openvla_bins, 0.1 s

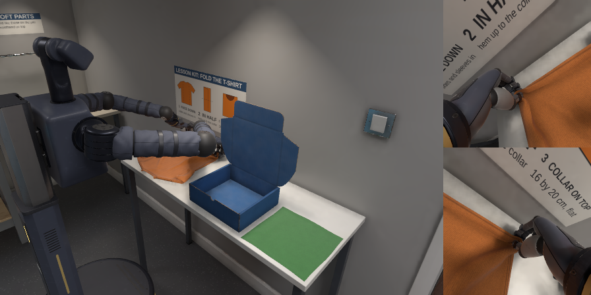R -27 39 1521, 3 88 48, 70 -36 61, 0, tips 16 47 121, 22 59 126, 5 57 125, -12 53 122, -28 55 109. L -197 -38 1671, 3 88 48, -70 36 -61, 0, tips 20 -47 121, 22 -61 126, 4 -53 123, -12 -53 122, -28 -54 109. Base. Camera 1549, 1 -90 -44

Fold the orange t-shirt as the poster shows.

128 129 128 133 131 122 16 127 117 131 127 135 129 128 133 129 129 132 128 128 129 128 128 128 129 133 130 124 15 128 140 131 128 121 130 128 122 129 129 125 128 127 125 128 128 128 128
